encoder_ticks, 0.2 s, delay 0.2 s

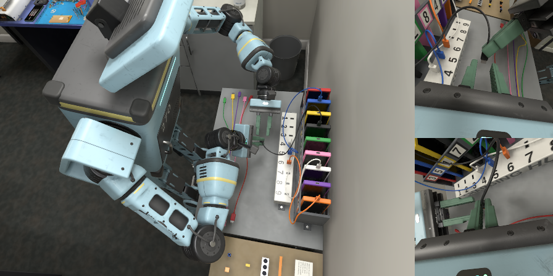R joints 65 27 -88 126 13 -75 109, 379 16 110, 58 41 -71, 0 -87 -50, 6. L joints 54 48 -68 109 102 -40 -58, 383 59 102, 0 -86 -51, -100 0 -1, 26. Torso joints 492. Base. Camera 425 -454 1025, -23 44 -87, 97 20 -16
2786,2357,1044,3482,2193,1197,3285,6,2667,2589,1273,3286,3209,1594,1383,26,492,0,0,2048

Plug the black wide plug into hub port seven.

2844,2360,1018,3482,2265,1085,3216,0,2715,2748,1244,3397,3138,1524,1472,26,492,0,0,2048
